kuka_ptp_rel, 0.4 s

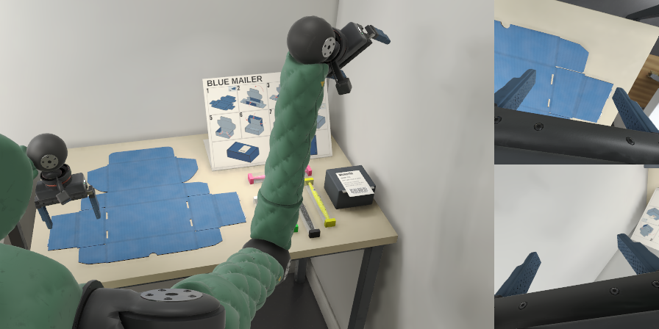R joints 51 13 15 120 -24 -107 -57, 741 -570 1415, 65 -62 -44, 12 65 -75, 110. L joints 49 37 -54 117 65 -104 79, 673 110 987, 2 -10 -99, -24 97 -10, 110. Torso joints 773. Base. Camera -293 -334 1880, 81 1 -59, 2 -100 2

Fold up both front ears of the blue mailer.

R: PTP_REL {A1 -2.05, A2 9.25, A3 -6.93, A4 -0.99, A5 20.71, A6 -1.48, A7 11.92}
L: PTP_REL {A1 -0.04, A2 0.01, A3 -0.02, A4 -0.03, A5 -0.04, A6 0.06, A7 -0.04}
